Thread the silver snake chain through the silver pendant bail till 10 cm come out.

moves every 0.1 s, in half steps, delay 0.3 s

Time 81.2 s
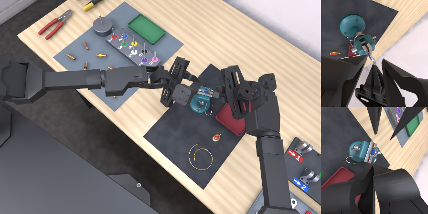C568 R549662328477583550470445578000 L534659330586549516523437574029

hold
hold
hold
hold
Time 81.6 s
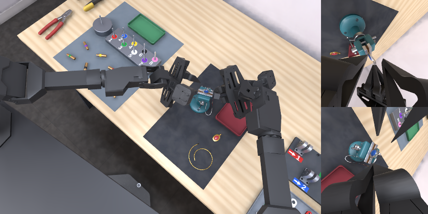C568 R548662328475583550465444575000 L534659330586549516523437574029

hold
hold
hold
R497478507 L515470495499500494497
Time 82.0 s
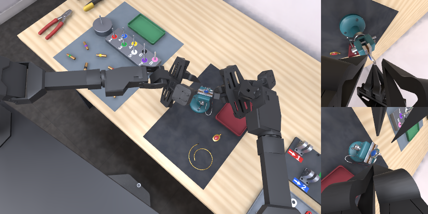C568 R548662328475583550465444575000 L534659330586549516523437574029

R492478511506498501500 L524470490501502494496
R490478512 L527472489501502494497
R488478512506498503500 L525470486
R488476510 L520468490501502494497
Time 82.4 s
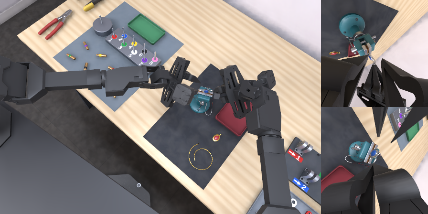C568 R548662329475583550465444575000 L535659330586549516522437574025

L515468495
L511468498499500494497
R495476507
L506470499501500494497
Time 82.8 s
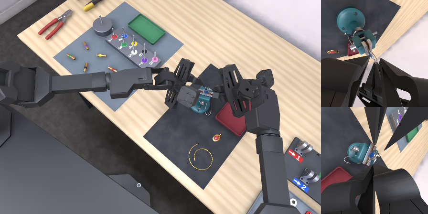C568 R547662329474583550465444575000 L538659329586549515523437574020

hold
L504472499501500494497
hold
L504470499
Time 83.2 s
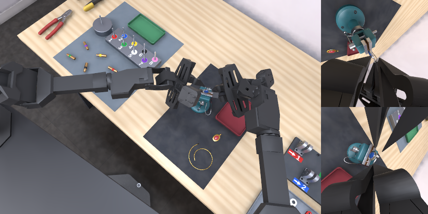C568 R547662329473583550465444575000 L538659329586549515523437574014

hold
hold
hold
L504470499501500494503
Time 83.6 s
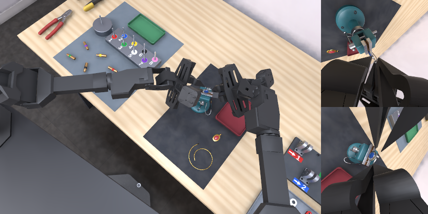C568 R547662329473583550465444575000 L538659329586549515523437574011

hold
L504470499499500494497
R497476507
R496476509
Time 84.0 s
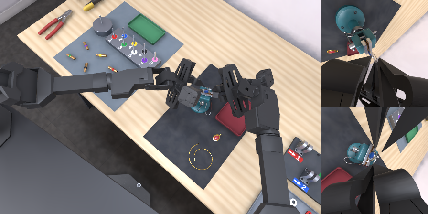C568 R547662329473583550465444575000 L538659329586549515523437574014

R496476509504500499500
R496478509 L504470499501500494500
hold
R493478507 L504470499501500494503
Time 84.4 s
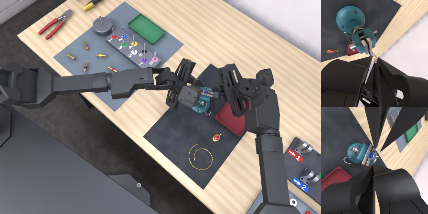C568 R547661330473583550465444575000 L538659329586549515523437574010

hold
R493476507506498499500 L504470499501500494497
R493476507 L504470499501500494497
R493476507
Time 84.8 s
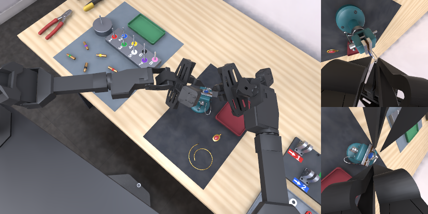C568 R547661330474583549465444575000 L538659329586549515523437574013

hold
hold
hold
hold
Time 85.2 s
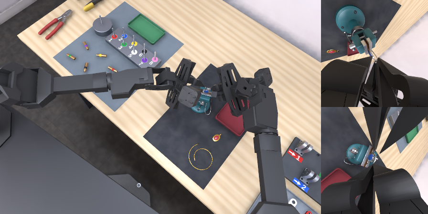C568 R546661330474583549464444575000 L538659329586549515523437574010

hold
L504470499501500494503
hold
L504470499501500494497
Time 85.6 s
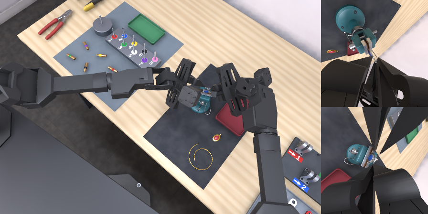C568 R546661330474583549464444575000 L538659329586549515523437574010

hold
hold
hold
hold
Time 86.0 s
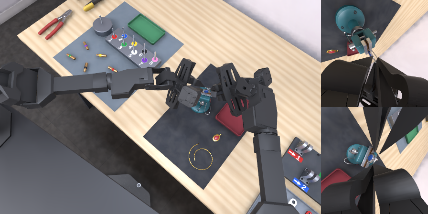C568 R546661330474583549464444575000 L538659329586549515523437574009

hold
hold
hold
R495476507 L506470501
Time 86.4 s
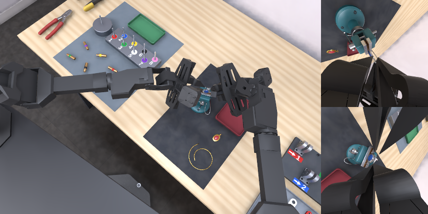C568 R546661330474583549464444575000 L538659329586549515523437574009

L508468501501498494500
R490476508
R488476510 L508468501
hold
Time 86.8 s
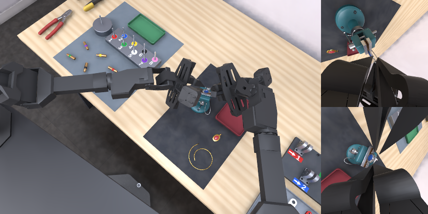C568 R545661330474583549464444575000 L539659329586549515523437574009

L506470499
L506470499
hold
hold
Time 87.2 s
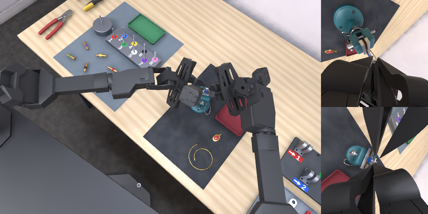C568 R544661330474583549464444575000 L539658329586549516523436574009

hold
hold
hold
hold
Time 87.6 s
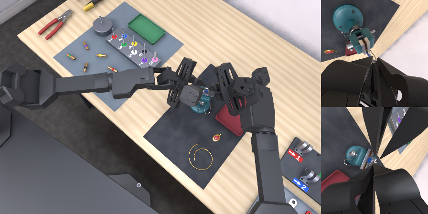C568 R544661330474583549464444575000 L539658329586549516522436574009

hold
R499478508
hold
R497478507 L507472497
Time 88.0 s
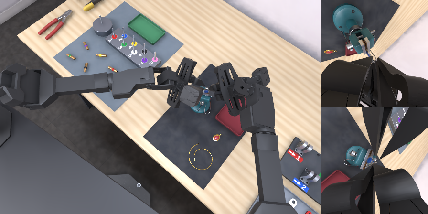C568 R544661330474583549464444575000 L539658329586549516522436574009

R496476509 L509472496
hold
L509472494
hold
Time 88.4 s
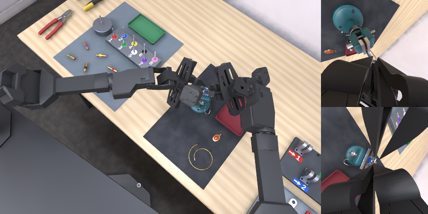C568 R544661330474583549464444575000 L539658329586549516522436574009

L509470496
hold
hold
hold
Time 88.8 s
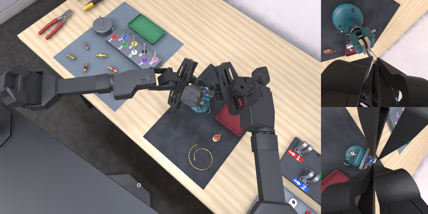C568 R544661330474583550464444575000 L540659329586549516523436574009

hold
hold
hold
hold
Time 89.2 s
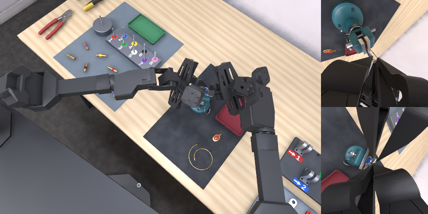C568 R544661330474583550464444575000 L540659329586549516523436574009

hold
hold
L504470499501500494497
hold
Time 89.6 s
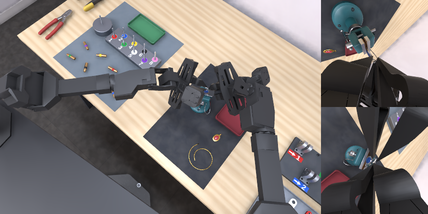C568 R544661330474583550464444575000 L540659329586549516523436574009

L504470499501500494497
hold
hold
L505472497501500494508
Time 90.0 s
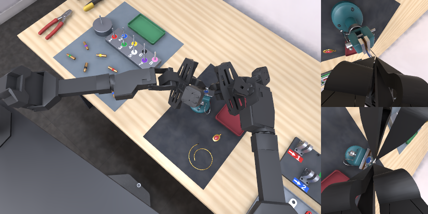C568 R544661331474583550464444575000 L540659329586549516523436574002

hold
hold
hold
hold
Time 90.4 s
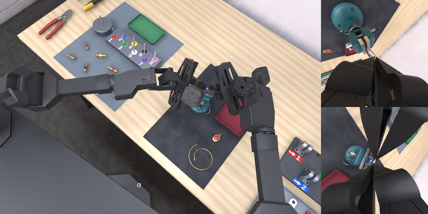C568 R544661331474583550464444575000 L540659329586549516522436574001

R497480506506498501508
hold
R494476509506500501500
hold
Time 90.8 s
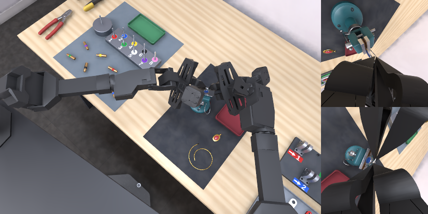C568 R544661330474583549464444575001 L540659329586549516522436574002

hold
hold
hold
R494472509 L504468503
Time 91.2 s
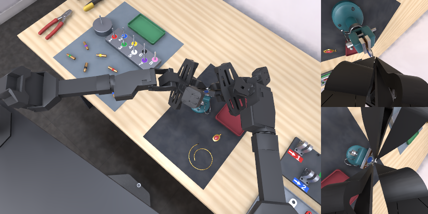C568 R544661330474583549463445575005 L540659328586549516523436573002

R499454508510502500500 L501454504500498492500
R501436506514502501500 L499440506500498490500
R505428507516502501500 L499436508
R507424507
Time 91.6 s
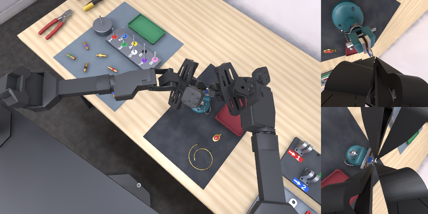C568 R544661330474583549463445575005 L540659328586549516523436573002

R509420508518504501500 L497436506
R511418508 L495436505
R511418508
L495434505501498492500
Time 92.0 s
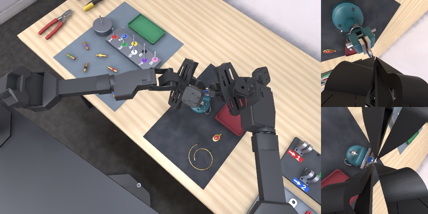C568 R544661330474583549463445575005 L540659329586549516522436574002

L495434505
hold
hold
hold
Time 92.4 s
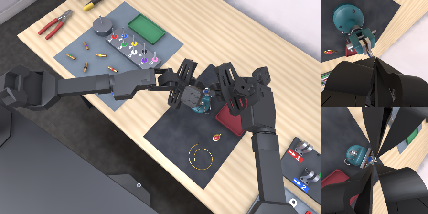C568 R544661330474583549463444575005 L540659329585550516523437574002

R513436508514504501500
R515450507512504500500
R519452508510506500500
R525454509
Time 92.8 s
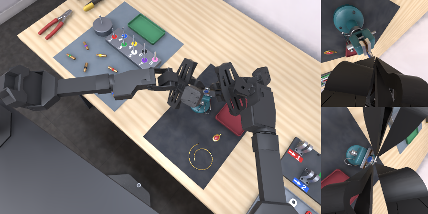C568 R545661330474583549463444575005 L540659329585550517523437574002

R529452507 L497430504
R527452507510506500500 L497428504
R519452508 L495428505
R513452508 L493428505
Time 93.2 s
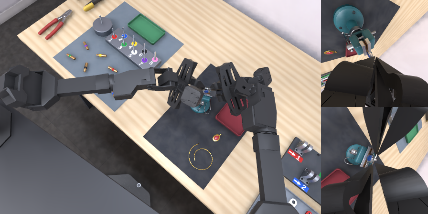C568 R546661330474583549465444575006 L540659329585550517523437574002

L491428506
L491428506502500490500
L491428506
L491430506501498492500
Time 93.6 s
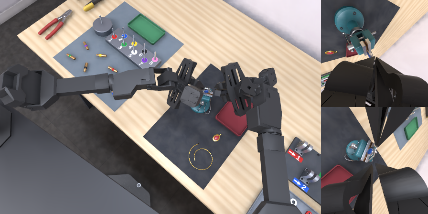C568 R549661330475583550466444576006 L539659329585550517523437574002

hold
hold
hold
hold
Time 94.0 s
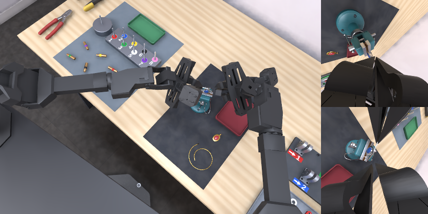C568 R549660330475583550466444576006 L538659330584551517524437574002

R512440492510500500503 L495428503500500488500
R521422475509500498518 L489426506
R525404444505506487500 L478428510
R524390417501512472506 L467432514
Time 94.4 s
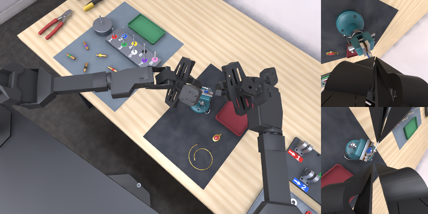C568 R549660330475583550466444576006 L538659330584552517524437574002

R511396408498516465500 L456442516500498490500
R498410414499514463500 L452452519499498494500
R490430433499508471500 L448462519499500496500
R492444454502504480500 L447468521500500498500
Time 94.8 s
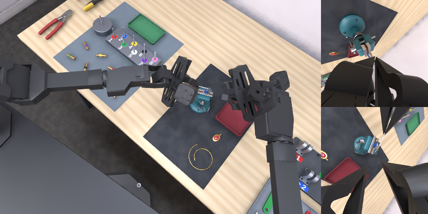C568 R554653322484586549466449579030 L534658331584551517524437574002

R501454472 L445472520498498500500
R503460484505502495500 L448476519498498500500
L454482516498498500500
L465490514498500500500
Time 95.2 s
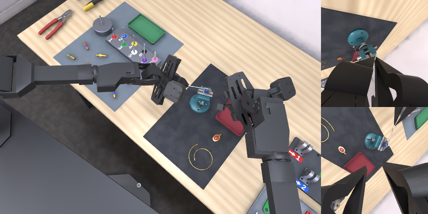C568 R552647312499589546463457582030 L526662333582555516526439575002

L479512512497500504500
R499462496 L494530509497500506500
L512536500497500506500
L526546491497502507500
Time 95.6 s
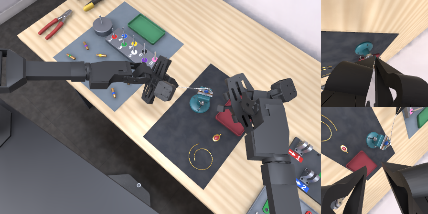C568 R552647311501589545463458583030 L518669335579560515530442576002

L541528485497502504500
L550514481
L554504482500502498500
L554496486
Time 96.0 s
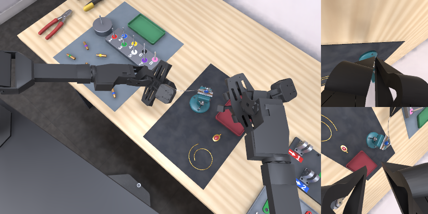C568 R552647311501589545463458583030 L519678336575565514533445577002

L545486490
L533480496
L523476498
hold
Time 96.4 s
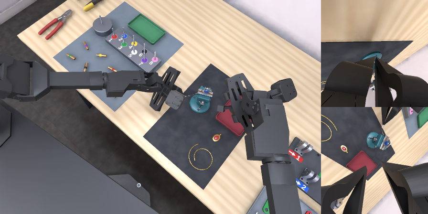C568 R552647311501589545463458583030 L526683333574566512535446577002

hold
hold
L511474498501500494512
hold
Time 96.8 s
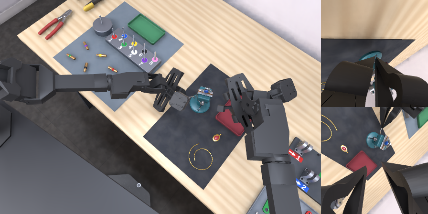C568 R552647311501589545463458583030 L528683333574566513535446577002

hold
L511472498
L508468500
L496444501500500492500
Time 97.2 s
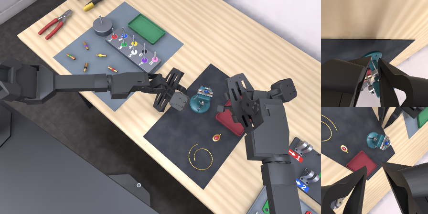C568 R552647311501589545463458583030 L528683333574566513535446577014

L479418502500500490503
L457388502
L447356502502498488506
L446346496501498496500
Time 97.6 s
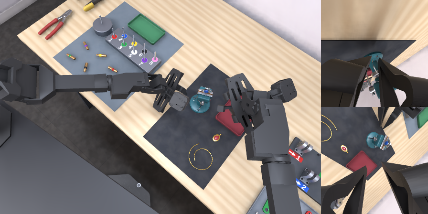C568 R552647311501589545463458583030 L527685332573567512536447577014

L450346487499500508505
L451346481497502518500
L451346479496504524503
L455342479496502522500
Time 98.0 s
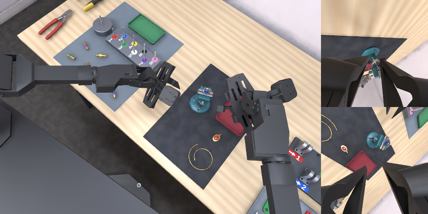C568 R552647311501589545463458583030 L519671332573568512536448577026

L457346480496502522500
L460358484499502516500
L462372485500502510500
L472398489499502504500
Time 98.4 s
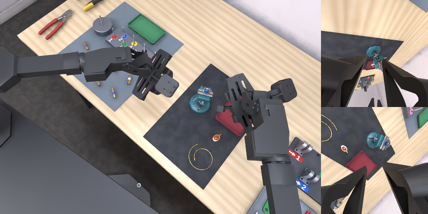C568 R552647311501589545463458583030 L511657329559581508546458578030

L479414490500500498500
L489426494501500494500
hold
hold
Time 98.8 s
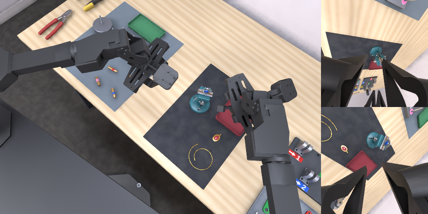C568 R552647311501589545463458583030 L505646327549587507551465578030

hold
hold
hold
hold
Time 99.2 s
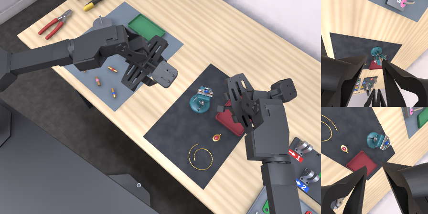C568 R552647311501589545463458583030 L504644327548588506552466579030

hold
hold
hold
hold
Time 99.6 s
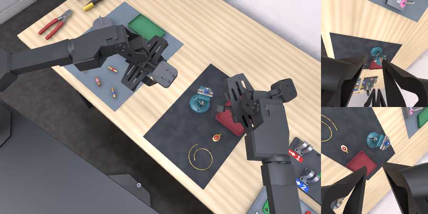C568 R552647311501589545463458583030 L504644327548588506552466579030

hold
hold
hold
hold
